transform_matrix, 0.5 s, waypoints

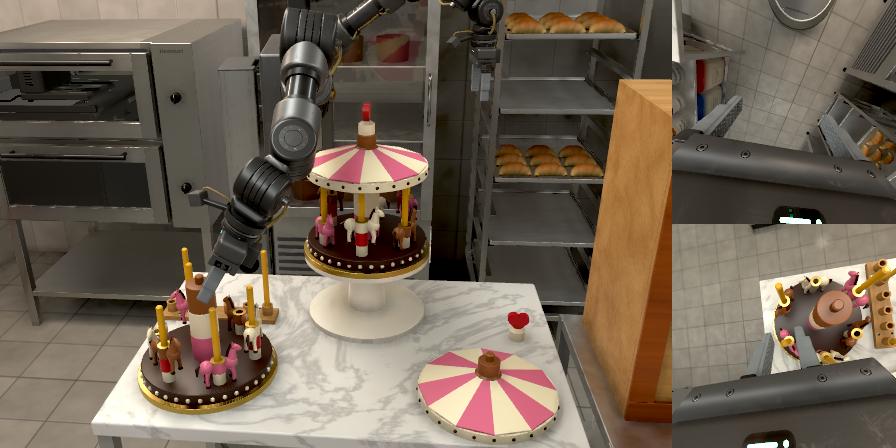R -80 -824 219, -50 1 -86, 2 100 0, 30. L 527 -26 362, 0 0 -100, 0 100 0, 110. Base. Camera 137 -1786 755, 0 92 -40, 100 -1 -2
right matrix: -0.864 0.019 -0.503 -0.080 0.018 1.000 0.007 -0.824 0.503 -0.003 -0.864 0.219; gripper: 0.030
left matrix: -1.000 0.000 -0.001 0.527 0.000 1.000 0.001 -0.026 0.001 0.001 -1.000 0.362; gripper: 0.110
base: 0.000 0.000 0.000

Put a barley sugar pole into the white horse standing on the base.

right matrix: -0.823 0.306 -0.479 -0.118 0.265 0.952 0.154 -0.720 0.503 0.000 -0.864 0.243
left matrix: -1.000 0.000 0.000 0.527 0.000 1.000 0.001 -0.025 0.000 0.001 -1.000 0.362
